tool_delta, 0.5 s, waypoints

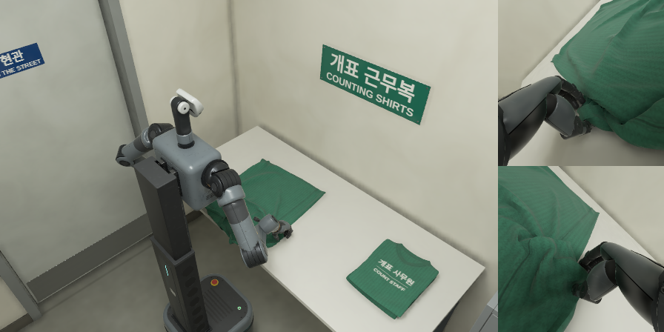R 98 1651 1353, -2 100 -1, 70 2 71, 26, tips 17 28 123, 26 70 125, 6 70 125, -15 69 121. L -278 1652 1695, 0 100 0, -86 1 -51, 36, tips 17 -22 123, 26 -75 124, 6 -75 125, -15 -72 121. Base. Camera 1668, -2 65 76, 100 4 0

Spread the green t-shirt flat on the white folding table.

R500499501500500500495t500503500i499494499m500497499r501493500 L499501502499500500466t501476494i498516497m500509498r500505500 B500500500
